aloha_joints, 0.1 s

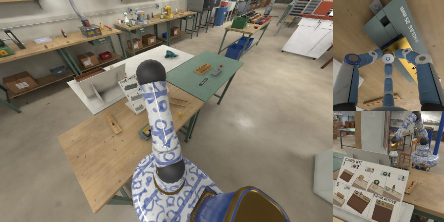R joints 29 33 -7 111 7 36 -155, 419 -244 70, 0 1 -100, -42 91 1, 30, tips 0 -23 147, 20 11 146, -20 11 146. Torso joints 589. Base. Camera -7 94 760, 44 -48 -76, -74 -68 0
[0.508, 0.581, -0.114, 1.934, 0.120, 0.635, -2.701, 0.21, 0.000, -0.023, 0.147, 0.020, 0.011, 0.146, -0.020, 0.011, 0.146, 0.589, 0.000, 0.000, 0.000]

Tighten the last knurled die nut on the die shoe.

[0.507, 0.581, -0.116, 1.932, 0.121, 0.637, -2.697, 0.14, 0.000, -0.018, 0.147, 0.016, 0.009, 0.146, -0.016, 0.009, 0.146, 0.589, 0.000, 0.000, 0.000]
